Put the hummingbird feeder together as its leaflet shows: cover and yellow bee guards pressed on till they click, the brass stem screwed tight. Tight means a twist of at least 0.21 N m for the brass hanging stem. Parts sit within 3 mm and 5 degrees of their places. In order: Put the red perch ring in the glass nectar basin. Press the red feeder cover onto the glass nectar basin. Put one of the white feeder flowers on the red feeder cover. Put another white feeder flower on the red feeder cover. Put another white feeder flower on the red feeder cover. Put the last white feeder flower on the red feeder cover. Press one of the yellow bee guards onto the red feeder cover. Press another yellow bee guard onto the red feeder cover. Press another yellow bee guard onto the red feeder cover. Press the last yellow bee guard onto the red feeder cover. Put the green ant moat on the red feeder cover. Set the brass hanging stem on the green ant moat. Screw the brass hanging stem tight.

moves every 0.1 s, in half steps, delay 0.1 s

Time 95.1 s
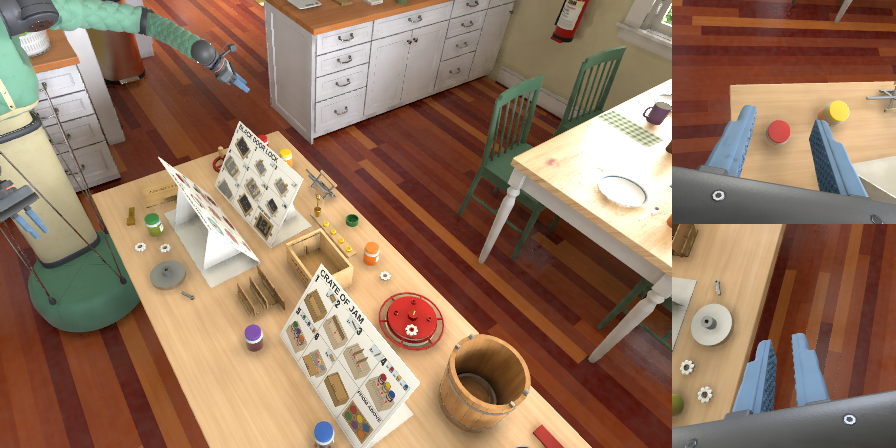C547 R309743460556576468451500413015e166714421 L419739662563574522534500406046e299711742

R547566555499478498500
R551570560501474497511
R553570561500474496500
R555570562500472496507
R555568562498470494500
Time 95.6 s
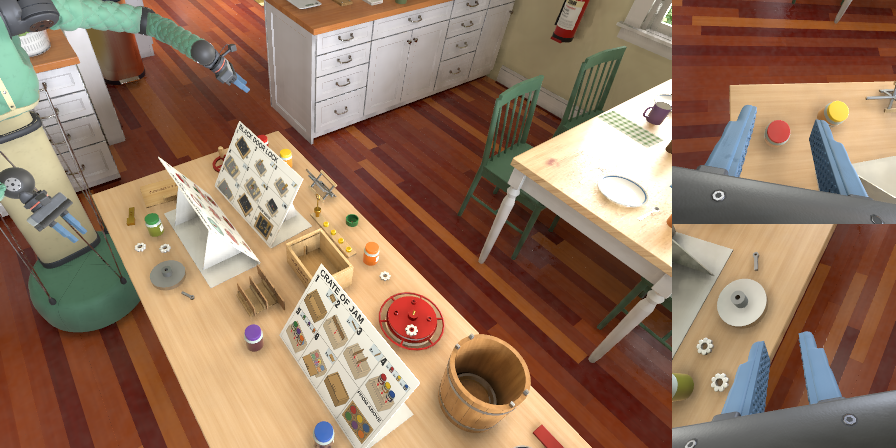C547 R324763476563575481472500404033e178724427 L419739662563574522534500406046e299711742

R553566561498472494506
R556570564500470493500
R557568563500470493507e552530529
R556564561500470493500e556526528
R556564561501470494507e562520526
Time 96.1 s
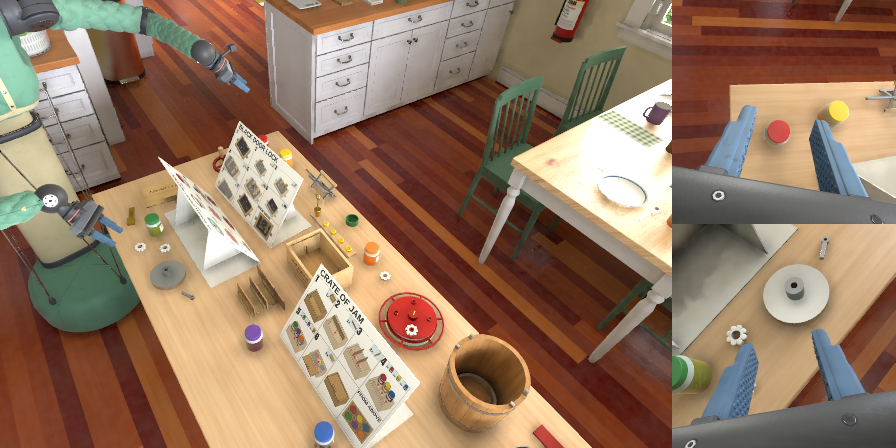C547 R340782493570571499499500400046e190732434 L419739662563574522534500406046e299710742

R553562556500470496500
R551558553500472496505
R545550547501476497500
R539544542501478497500
R534538535501482497500
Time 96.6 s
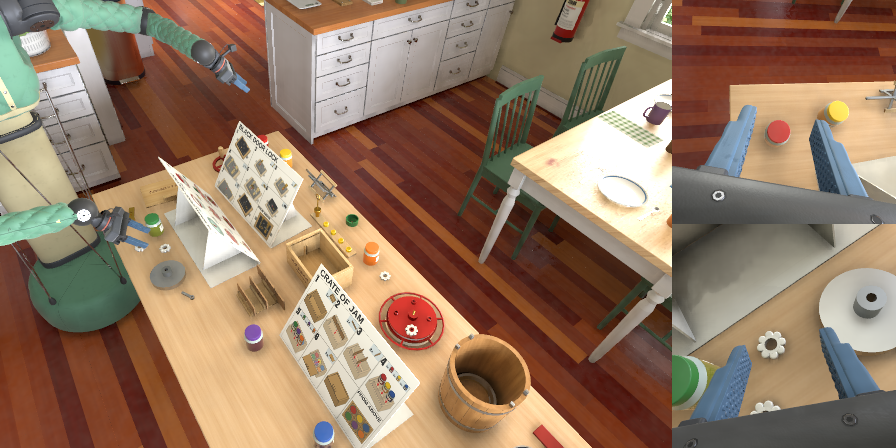C547 R354798507570569516523500403058e206733438 L419739662563574522534500406046e299711742

R529534531502484499500e563478509
R523528525501488502500e568464502
R518524517498490501500e559468503
R510518512498494501500
R505512508500496500500
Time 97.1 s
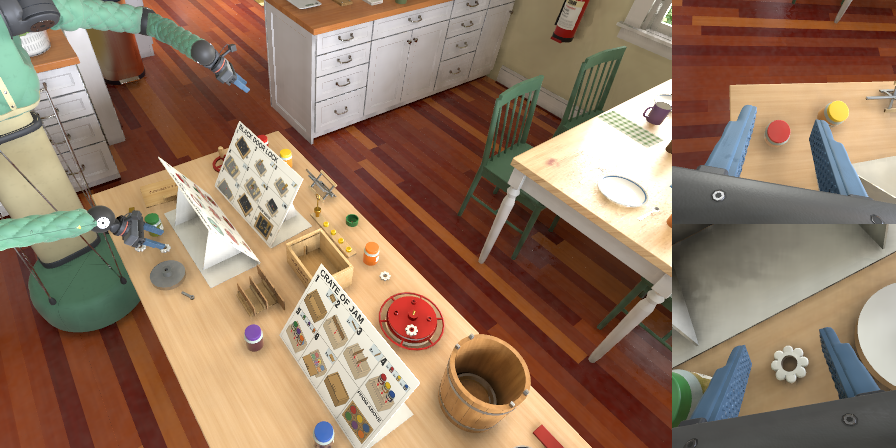C547 R360806512568569523533499406058e219728440 L419739662563574522534500406046e299711742

hold
hold
hold
hold
R496510500
R494522502501500502500e519492504
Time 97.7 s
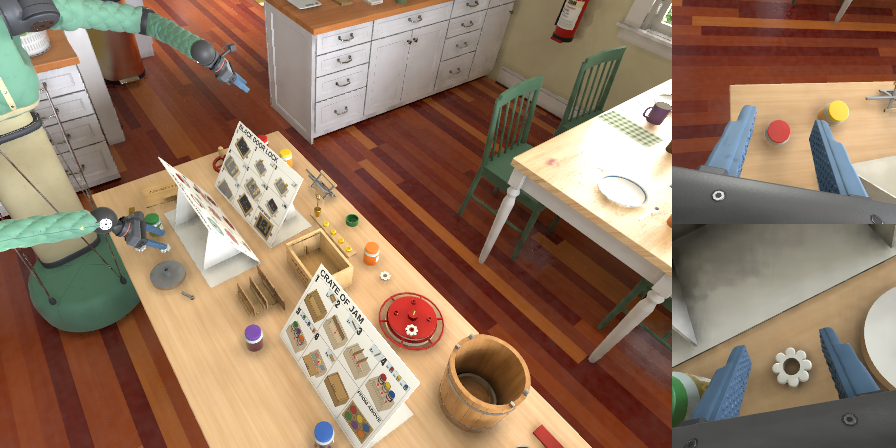C547 R361807513568569524534500406058e219728440 L419739662563574522534500406046e299711742

R494528502e528486503
R497526499e523492506
R496526500
R497518499
R497508499
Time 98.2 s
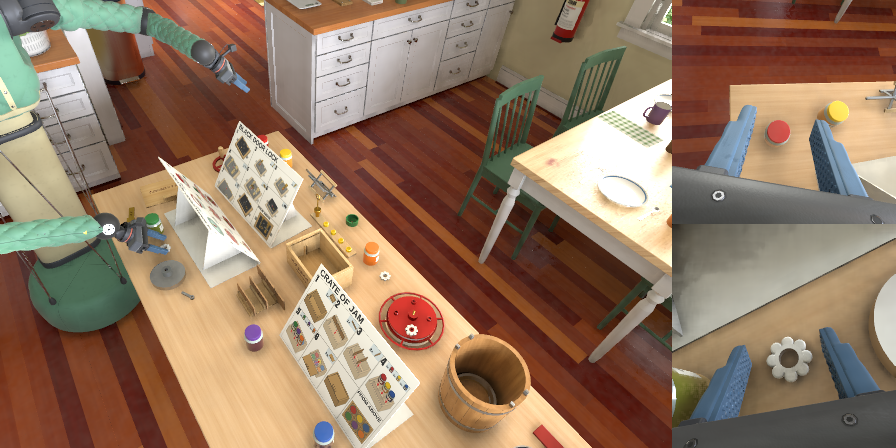C547 R360815513567570525534501406058e222728441 L419739662563574522534500406046e299711742

hold
R497498502
R497498502500500500460
R497498499500500500460
R497496499500500500460
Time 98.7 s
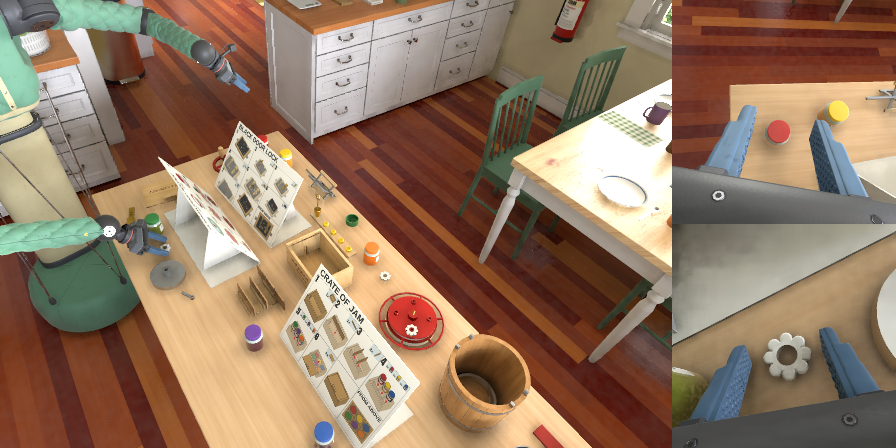C547 R360816513567570525534501406040e222728442 L419739662563574522534500406046e299711742

R497496499500500500490
R498496501499500498490
R498496501499500498490
hold
hold
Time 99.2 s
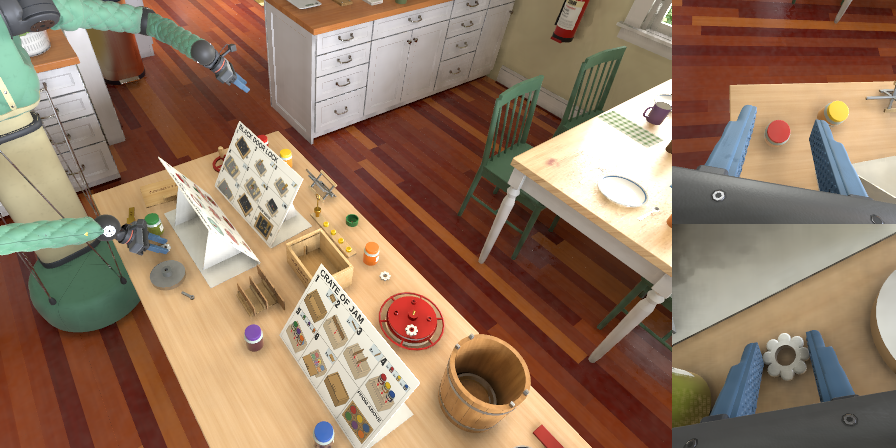C547 R360816513568569524534500406037e222728442 L419739662563574522534500406046e299711742

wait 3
R495482496 L485504488
R491468489502504499500 L469512475
R480462465502512496500 L453520457
R468464440503520493500 L439528442
R459464422501528494500e415538493 L432532432500502500500
